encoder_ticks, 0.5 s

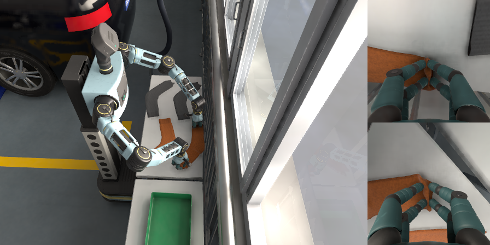R joints 73 48 -109 95 -106 59 9, 439 -232 16, 0 1 -100, -72 -69 -1, 8, tips 19 -17 131, 19 7 131, -19 7 131, -19 -11 131. L joints 71 11 -105 54 85 -64 -34, 534 77 16, 0 -1 -100, -16 99 -1, 1, tips 19 4 132, 19 -12 131, -19 -8 128, -19 9 128. Torso joints 729. Base. Camera 466 -1037 1462, -1 62 -79, 100 4 2
2874,2598,804,3128,837,2719,2154,8,19,-17,131,19,7,131,-19,7,131,-19,-11,131,2853,2169,856,2661,3014,1319,1663,1,19,4,132,19,-12,131,-19,-8,128,-19,9,128,729,0,0,2048

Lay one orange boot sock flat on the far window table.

2901,2641,812,3194,842,2738,2157,0,19,-10,128,19,-7,125,-19,-8,125,-19,3,125,2901,2220,839,2766,3033,1311,1712,0,19,-12,122,19,12,119,-19,9,119,-19,-7,120,730,0,0,2048
